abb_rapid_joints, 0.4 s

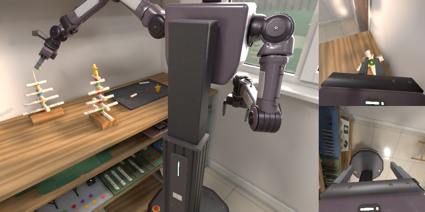R joints -21 8 -22 117 -7 -95 31, 307 -105 29, 0 0 -100, 0 -100 0, 110. L joints -1 124 -117 77 -2 16 39, -206 833 313, -50 44 -75, 66 75 0, 19. Torso joints 813. Base. Camera -739 -268 611, 75 48 -47, 53 -85 -1
T_ROB_R: MoveAbsJ [-20.8,8.2,-22.2,117.0,-7.3,-94.8,30.9], vmax, fine, tool0;
T_ROB_R: g_MoveTo 110.0;
T_ROB_L: MoveAbsJ [-1.3,123.8,-117.4,76.9,-1.7,16.1,38.7], vmax, fine, tool0;
T_ROB_L: g_MoveTo 19.4;
Set_torso [812.8];
Set_base [0.0,0.0,0.0];

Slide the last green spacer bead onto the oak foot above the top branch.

T_ROB_R: MoveAbsJ [-20.9,8.2,-22.3,117.0,-7.3,-94.8,30.9], vmax, fine, tool0;
T_ROB_L: MoveAbsJ [0.2,122.8,-119.7,74.8,-0.5,16.8,38.7], vmax, fine, tool0;
T_ROB_L: g_MoveTo 0.0;
Set_base [0.1,0.0,0.0];
